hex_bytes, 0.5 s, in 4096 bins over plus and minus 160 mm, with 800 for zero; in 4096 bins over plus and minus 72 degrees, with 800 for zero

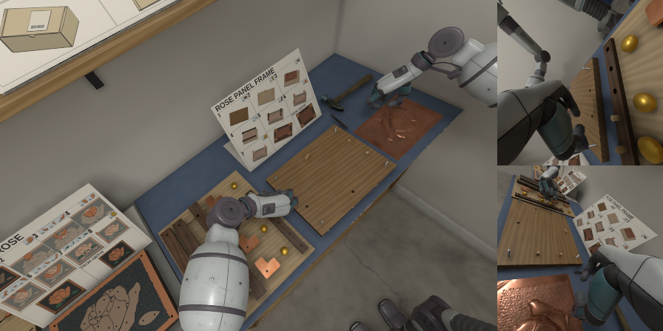R 394 700 645, 0 100 0, -100 0 0, 12, tips 25 36 133, 26 81 135, 8 55 93. L -17 727 334, 12 67 73, -99 1 15, 8, tips 24 -38 133, 26 -79 136, 9 -54 92. Base. Camera 1607, -14 84 53, 99 16 0

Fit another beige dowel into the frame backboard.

800800800800800800E70800800800800800800800800800AA095C6D07A87CF7DFEEB800800800800800800800800800800800800
